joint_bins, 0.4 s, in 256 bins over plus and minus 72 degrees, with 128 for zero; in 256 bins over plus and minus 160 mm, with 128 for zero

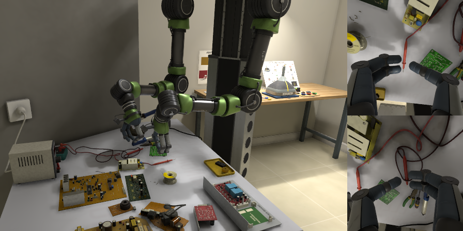R joints 4 -6 105 40 -97 96, 428 -176 59, 0 0 -100, -8 -100 0, 14, tips 0 -16 130, 12 15 130, -12 15 130. L joints -26 3 95 40 -95 98, 416 -23 60, 0 0 -100, -40 -92 0, 14, tips 0 16 129, 12 -15 131, -12 -14 130. Torso joints 649. Base. Camera 1146 644 543, -73 -60 -31, -64 77 2

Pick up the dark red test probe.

128 128 124 128 131 125 29 128 128 128 128 128 128 128 128 128 128 128 124 128 131 125 28 128 128 128 128 128 128 128 128 128 128 128 128 128
